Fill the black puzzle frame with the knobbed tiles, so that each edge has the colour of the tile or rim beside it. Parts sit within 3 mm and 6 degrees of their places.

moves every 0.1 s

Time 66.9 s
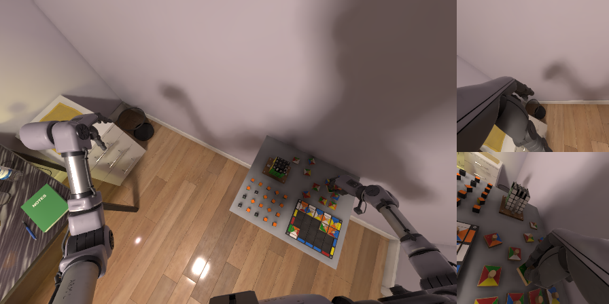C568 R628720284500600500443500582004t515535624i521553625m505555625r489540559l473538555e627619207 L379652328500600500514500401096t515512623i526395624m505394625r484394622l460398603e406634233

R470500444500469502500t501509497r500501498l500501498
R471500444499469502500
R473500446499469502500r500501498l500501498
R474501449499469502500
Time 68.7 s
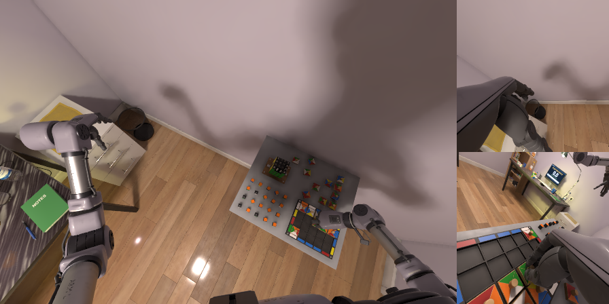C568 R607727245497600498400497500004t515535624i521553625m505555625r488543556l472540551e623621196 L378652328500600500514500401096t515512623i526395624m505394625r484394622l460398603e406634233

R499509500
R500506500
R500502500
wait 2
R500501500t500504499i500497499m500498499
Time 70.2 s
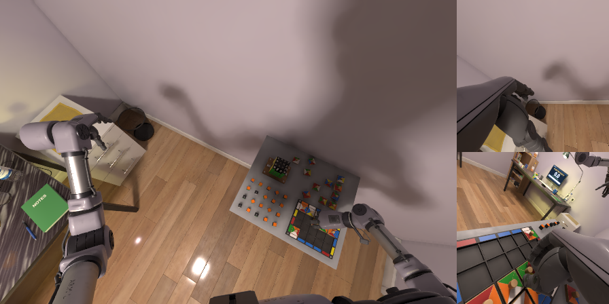C568 R607726246498600498400498498026t515525624i522566625m505566625r489540560l473538555e623621196 L378652328500600500514500401096t515512623i526395624m505394625r484394622l460398603e406634233

R510481518500487500500t500501500r500499506l500499504
R519487534501479499500l500500503
R524494545501476499500r500500502
R525499546501475499500r500500501
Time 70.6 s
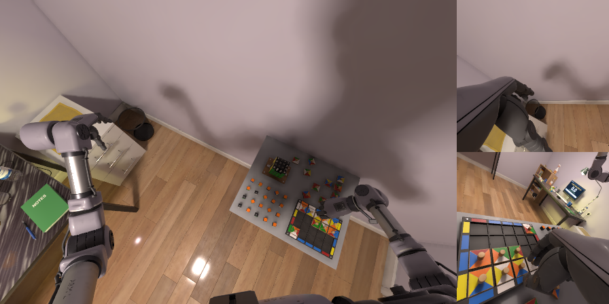C568 R616722260499600499405499468024t515527624i522566626m505566625r489540565l473538559e623624207 L379652328500600500514500401096t515512623i526395624m505394625r484394622l460398603e406634233

R521503541501475499500l500500501
R517506534501475499500
R512511524500476499500
R506514514500480499500
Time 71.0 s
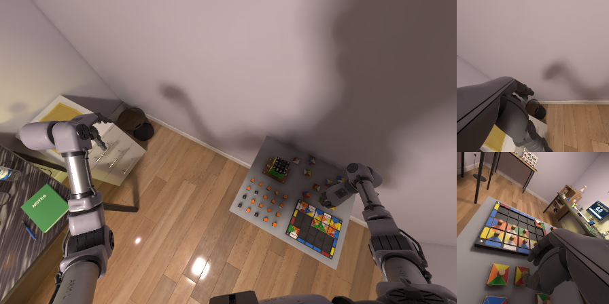C568 R623725273500600500421500438024t515527624i522566626m505566625r489540566l473538560e610634229 L379652328500600500514500401096t515512623i526395624m505394625r484394622l460398603e406634233

R501510505500488500500
hold
hold
R500501499500500499500
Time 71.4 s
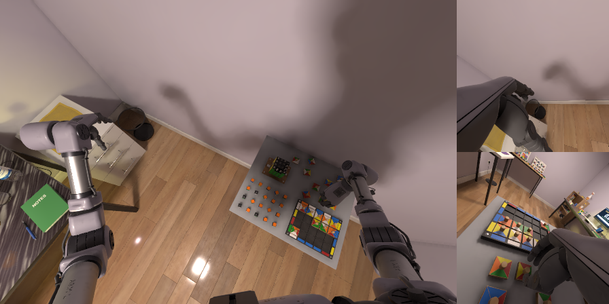C568 R623726274499600500426500433024t515527624i522566626m505566625r489540566l473538560e606636234 L379652328500600500514500401096t515512623i526395624m505394625r484394622l460398603e406634233

hold
R500501500i500497500m500498500
R499506500t500503501i499494500m500495500
R498511500i499493500m500495500
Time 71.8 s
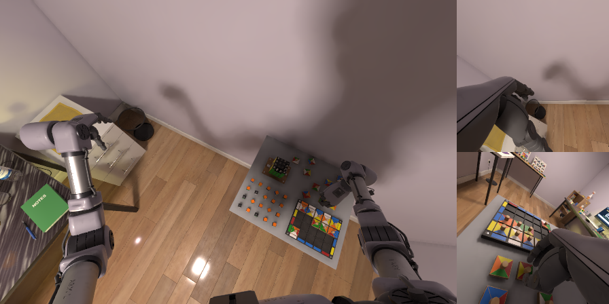C568 R622728273500600500426500433020t515528624i522562626m505563626r489540566l473538560e605637234 L379652328500600500514500401096t515512623i526395624m505394625r484394622l460398603e406634233

R498511500t500504501i499493500m500494500
R499508500t500505500i499493500m500494500
R500504500t500506500i499493500m500494500
Rt500506499i499493499m500494499
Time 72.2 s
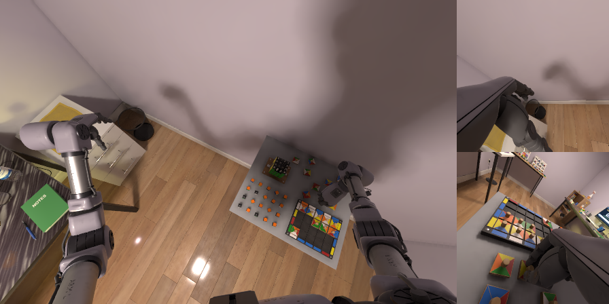C568 R622731273500600500426500433008t515533625i521555627m505556626r489540566l473538560e603637238 L379652328500600500514500401096t515512623i526395624m505394625r484394622l460398603e406634233

Rt500506500i500497499m500494500
Rt500504499i500495499m500499500
R500501500t501508498i499494498m500498499r500500499l500500498
R500500500t501510496i499492497m500497497r500500497
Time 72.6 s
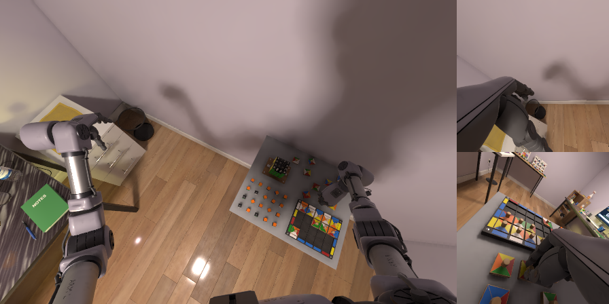C568 R622731273500600500426500433005t515535625i521554626m505554626r489540565l473538559e603637238 L379653328500600500514500401096t515512623i526395624m505394625r484394622l460398603e406634233

R500493500500503500500l500500497
R500486499500508500500r500500497
R500483498500519500500r500500497l500500498
R497485498500529500500
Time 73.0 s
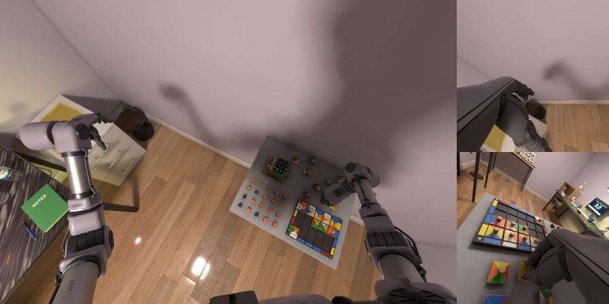C568 R622726273501600500414501449004t515535624i521554626m505554625r489540561l473538556e608635231 L378652328500600500514500401096t515512623i526395624m505394625r484394622l460398603e406634233

R492487496500536501500r500500497l500500498
R487489493500540501500
R483491490500541501500r500501497l500500498
R480493488500542502500
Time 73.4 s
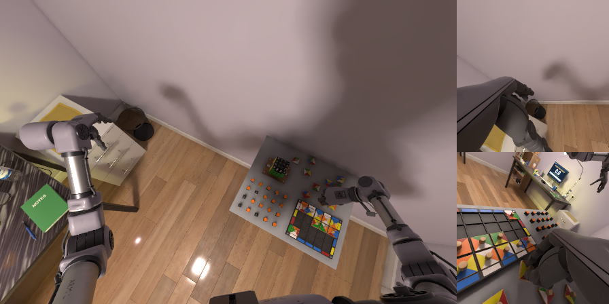C568 R616721270501600499400501503004t515535624i521554626m505554625r488541558l473538554e621626214 L379652328500600500514500401096t515512623i526395624m505394625r484394622l460398603e406634233

R478496488500541502500r500501498l500501498
R477498487500541501500
R476500487501542500500r500501499l500501498
R477501486501541500500
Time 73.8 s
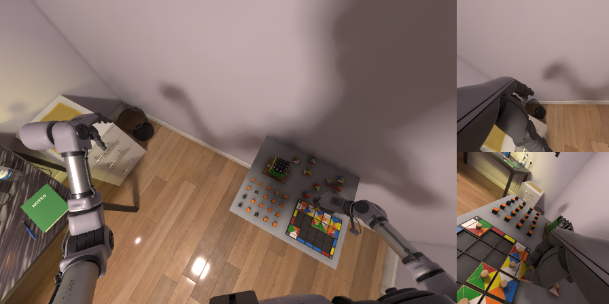C568 R607721264500600498419501559004t515535624i521554626m505554625r488542557l473539552e627616197 L379652328500600500514500401096t515512623i526395624m505394625r484394622l460398603e406634233

R479501488501538501500
R481500491501534501500r500501499l500501499
R483499492502533501500
R485500493502533500500
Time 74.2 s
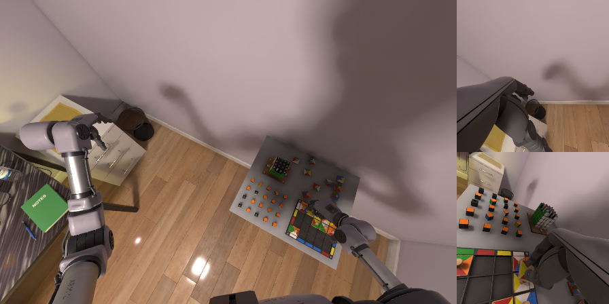C568 R599721260498600500458499591004t515535624i521554626m505554625r488543556l472540551e618619180 L379652328500600500514500401096t515512623i526395624m505394625r484394622l460398603e406634233

R486501492501532500500
R486502493501531500500
R487503494501532499500
R487504494501534499500
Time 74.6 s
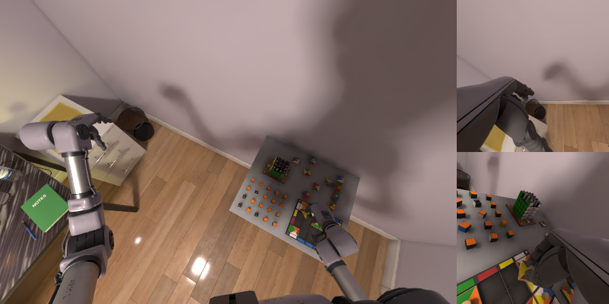C568 R594721258498600501504499600004t515535624i521554626m505554625r488543556l472540551e598627167 L379652328500600500514500401096t515512623i526395624m505394625r484394622l460398603e406634233

R488505494501537500500
R490506495501539500500
R493507497501537500500
R495507499501531500500
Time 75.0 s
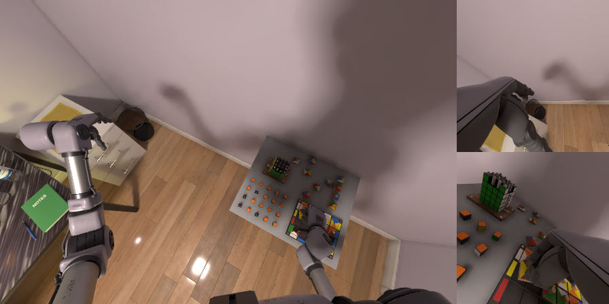C568 R590724255499600503555498584004t515535624i521554626m505554625r488543556l472540551e581633164 L378652328500600500514500401096t515512623i526395624m505394625r484394622l460398603e406634233

R498508499501523500500
R499508500500514500500
R500505500500507500500
hold
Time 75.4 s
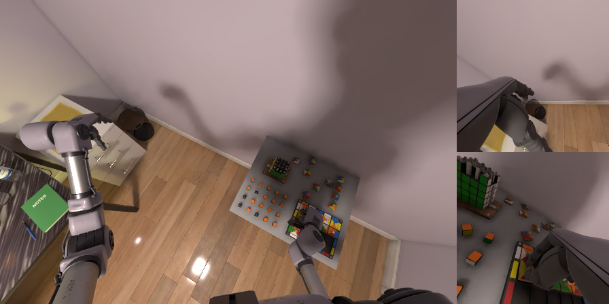C568 R590727255499600504569498572004t515535624i521554626m505554625r488543556l472540551e574637166 L378652328500600500514500401096t515512623i526395624m505394625r484394622l460398603e406634233

hold
hold
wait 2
Rt503509498
hold
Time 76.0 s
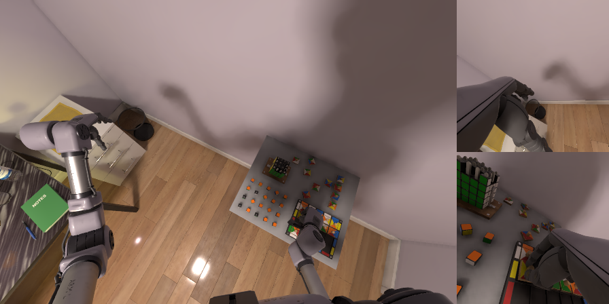C568 R590727255499600503569498572004t515535624i521554626m505554625r488543556l472540551e574637166 L379652328500600500514500401096t515512623i526395624m505394625r484394622l460398603e406634233

hold
R500502501500501500500
R499504501500503500500
R499507501
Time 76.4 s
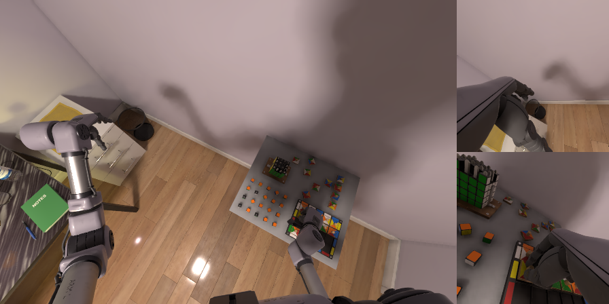C568 R590727256500600503570498571004t516535625i521554626m505554625r488543556l472540551e573637167 L379652328500600500514500401096t515512623i526395624m505394625r484394622l460398603e406634233

R499509500
R500507500t501509497m500498499
hold
hold
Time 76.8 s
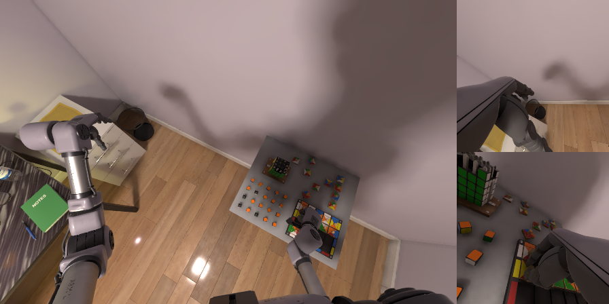C568 R589730256499600503571498571004t516535624i521554626m505554625r488543556l472540551e573638168 L379653328500600500514500401096t515512623i526395624m505394625r484394622l460398603e406634233

R500501500t500507498i500495498
R500500500t500502500i500498500m500499500
Rt500499500i500501500m500501500
hold
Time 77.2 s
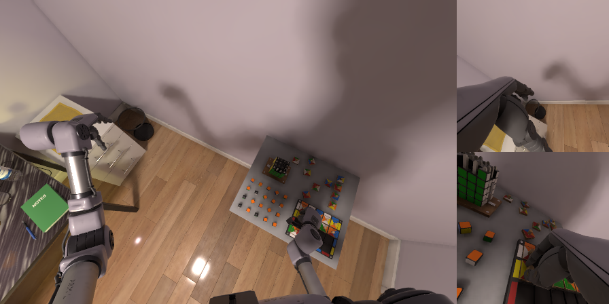C568 R589729256499600503571498571006t516534625i521555626m505555625r488543556l472540551e573638168 L379653328500600500514500401096t515512623i526395624m505394625r484394622l460398603e406634233

Rt500499500m500501500
Rt500499500i500501500m500501500
Rt500496500i500503500m500503500
R500499500t500492500i501509499m500508500r500499503l500499502
R500489500t500489500i501512499m500509500r500499505l500499504
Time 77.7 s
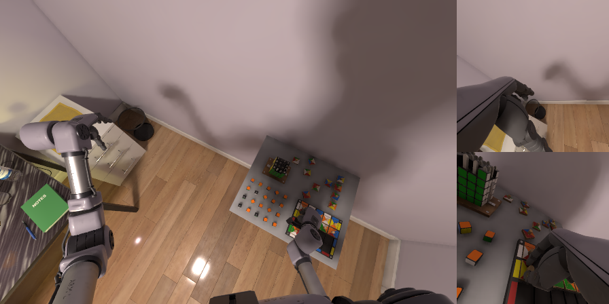C568 R589729256499600503571498571013t516531624i521558626m505559625r488543556l472540551e573638168 L379652328500600500514500401096t515512623i526395624m505394625r484394622l460398603e406634233

R502480504500498500500t500493500i501509499r500499505l500499504
R507481520499494500500t500499500i500504500r500499506l500499505
R513486539499491500500t500503500r500499505l500499504
R517492553500489499500t500504500r500499504l500499504
